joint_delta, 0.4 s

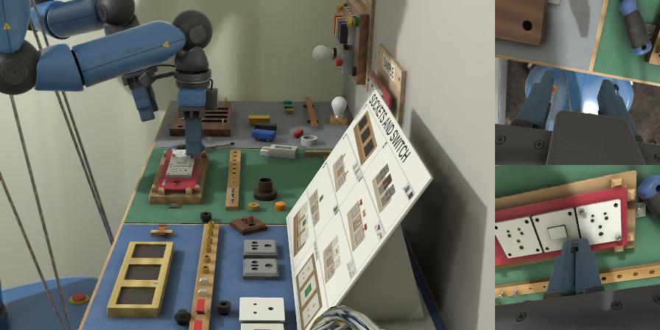R joints -20 -4 109 0 -104 20, 386 -104 51, 0 0 -100, 1 100 0, 6. L joints -45 -25 128 -11 -93 43, 279 75 75, 26 0 -97, 0 -100 0, 54. Torso joints 623. Base. Camera 483 -1483 510, 0 94 -34, 100 0 1

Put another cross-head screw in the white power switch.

R500499486500516500494 B500500500
